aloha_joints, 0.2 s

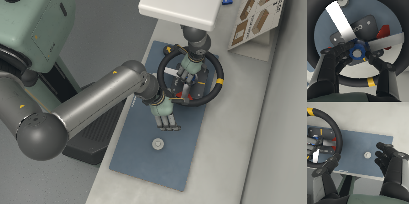R joints 122 26 -123 114 -55 1 -108, 560 -92 267, 33 10 -94, 24 -97 -1, 89, tips 0 -54 145, 23 53 147, 0 52 147, -23 53 147. L joints 106 18 -125 87 -61 20 42, 568 124 156, -6 -2 -100, 43 90 -5, 38, tips 0 27 145, 23 -17 145, 0 -29 146, -23 -20 146. Torso joints 816. Base. Camera 657 -437 1283, -16 33 -93, 94 32 -5
[1.852, 0.323, -2.187, 1.515, -1.058, 0.356, 0.738, 0.30, 0.000, 0.027, 0.145, 0.023, -0.017, 0.145, 0.000, -0.029, 0.146, -0.023, -0.020, 0.146, 2.136, 0.449, -2.141, 1.984, -0.965, 0.010, -1.885, 0.70, 0.000, -0.054, 0.145, 0.023, 0.053, 0.147, 0.000, 0.052, 0.147, -0.023, 0.053, 0.147, 0.816, 0.000, 0.000, 0.000]

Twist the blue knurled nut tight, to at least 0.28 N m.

[1.867, 0.282, -2.223, 1.510, -1.052, 0.365, 0.314, 0.19, 0.000, 0.013, 0.141, 0.023, -0.016, 0.145, 0.000, -0.019, 0.144, -0.023, -0.016, 0.145, 2.137, 0.449, -2.141, 1.984, -0.965, 0.011, -1.885, 0.71, 0.000, -0.054, 0.145, 0.023, 0.052, 0.146, 0.000, 0.052, 0.147, -0.023, 0.053, 0.147, 0.816, 0.000, 0.000, 0.000]
